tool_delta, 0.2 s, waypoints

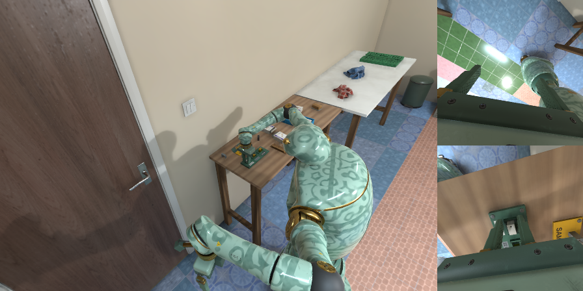R 62 1049 1117, 0 100 -1, -71 0 71, 28. L -101 773 338, 0 100 0, 39 0 92, 110. Base. Camera 1083, -7 63 77, 99 11 0

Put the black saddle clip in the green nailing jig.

R492502469501499501500 L500500500 B500500500
